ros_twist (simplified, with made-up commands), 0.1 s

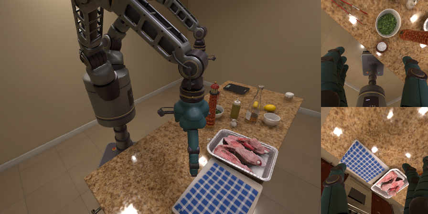R 552 -683 1181, 0 0 -100, 0 100 0, 202, tips 0 -120 232, 37 162 208, 0 116 235, -37 162 208. L 708 -34 1182, 0 0 -100, 0 -100 0, 202, tips 0 120 232, 37 -117 234, 0 -117 234, -37 -117 234. Camera 466 -1155 1679, -4 84 -53, 100 1 -6

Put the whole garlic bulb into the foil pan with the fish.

right_twist: {linear: {x: 0.000, y: 0.000, z: 0.000}, angular: {x: 0.00, y: 0.00, z: 0.00}}
right_gripper: {position: 0.202}
right_thumb: {thumb_x: 0.000, thumb_y: 0.000, thumb_z: 0.000}
right_index: {index_x: 0.000, index_y: 0.000, index_z: 0.000}
right_middle: {middle_x: 0.000, middle_y: 0.000, middle_z: 0.000}
right_ring: {ring_x: 0.000, ring_y: 0.000, ring_z: 0.000}
left_twist: {linear: {x: 0.000, y: 0.000, z: 0.000}, angular: {x: 0.00, y: 0.00, z: 0.00}}
left_gripper: {position: 0.202}
left_thumb: {thumb_x: 0.000, thumb_y: 0.000, thumb_z: 0.000}
left_index: {index_x: 0.000, index_y: 0.000, index_z: 0.000}
left_middle: {middle_x: 0.000, middle_y: 0.000, middle_z: 0.000}
left_ring: {ring_x: 0.000, ring_y: 0.000, ring_z: 0.000}
